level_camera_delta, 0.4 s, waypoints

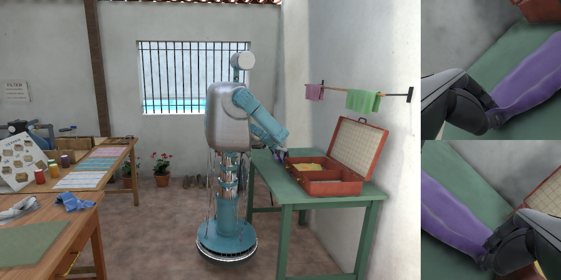R 534 643 1707, 17 98 2, 98 -18 9, 2, tips 16 34 125, 21 50 125, 5 52 125. L 518 644 1899, 18 98 1, -98 18 -9, 1, tips 14 -38 123, 18 -54 125, 3 -54 124. Base. Camera 682, 0 27 96, 100 0 0

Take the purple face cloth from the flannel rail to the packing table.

R464515496500500500498t503531487i499483492m500490495 L464516496500500500499t505475489i501518492m501507497 B500500500
